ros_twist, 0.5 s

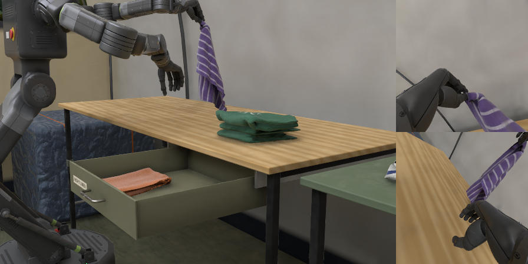R 439 -232 909, 14 10 -98, 81 56 17, 50, tips 15 14 124, 21 79 125, 4 80 125, -13 80 121, -28 82 109. L 683 -94 1195, 71 15 -69, -67 -15 -73, 0, tips 15 -40 125, 22 -52 126, 4 -44 124, -13 -47 122, -28 -49 109. Base. Camera -439 -1795 1062, 54 83 -18, 84 -55 0

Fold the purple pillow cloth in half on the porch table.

right_twist: {linear: {x: 0.000, y: 0.000, z: 0.000}, angular: {x: 0.00, y: 0.00, z: 0.00}}
right_gripper: {position: 0.050}
right_thumb: {thumb_x: 0.000, thumb_y: 0.000, thumb_z: 0.000}
right_index: {index_x: 0.000, index_y: 0.000, index_z: 0.000}
right_middle: {middle_x: 0.000, middle_y: 0.000, middle_z: 0.000}
right_ring: {ring_x: 0.000, ring_y: 0.000, ring_z: 0.000}
right_little: {little_x: 0.000, little_y: 0.000, little_z: 0.000}
left_twist: {linear: {x: -0.020, y: 0.069, z: -0.075}, angular: {x: -0.02, y: 0.09, z: 0.04}}
left_gripper: {position: 0.000}
left_thumb: {thumb_x: 0.000, thumb_y: 0.000, thumb_z: 0.000}
left_index: {index_x: 0.000, index_y: 0.000, index_z: 0.000}
left_middle: {middle_x: 0.000, middle_y: 0.000, middle_z: 0.000}
left_ring: {ring_x: 0.000, ring_y: 0.000, ring_z: 0.000}
left_little: {little_x: 0.000, little_y: 0.000, little_z: 0.000}
cmd_vel: {linear: {x: 0.000, y: 0.000}, angular: {z: 0.000}}
